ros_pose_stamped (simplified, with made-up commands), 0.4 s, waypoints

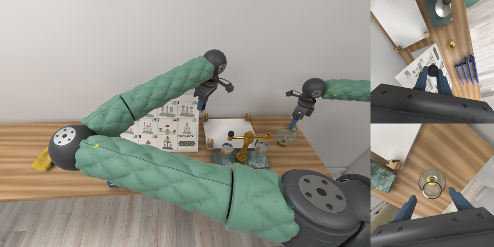R 644 -31 161, 0 0 -100, 80 -60 0, 80. L 558 448 303, 7 12 -99, -86 51 0, 22. Base. Camera -89 486 816, 72 3 -69, 7 -100 2
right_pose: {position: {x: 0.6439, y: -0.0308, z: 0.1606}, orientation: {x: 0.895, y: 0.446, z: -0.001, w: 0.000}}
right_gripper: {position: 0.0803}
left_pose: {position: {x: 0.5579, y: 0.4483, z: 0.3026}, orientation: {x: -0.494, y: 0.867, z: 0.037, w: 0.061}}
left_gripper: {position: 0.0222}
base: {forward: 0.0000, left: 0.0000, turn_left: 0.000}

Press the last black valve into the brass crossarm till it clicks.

right_pose: {position: {x: 0.6442, y: -0.0309, z: 0.1603}, orientation: {x: 0.895, y: 0.446, z: -0.001, w: 0.000}}
left_pose: {position: {x: 0.5507, y: 0.2994, z: 0.3155}, orientation: {x: -0.552, y: 0.831, z: 0.039, w: 0.057}}
left_gripper: {position: 0.0124}
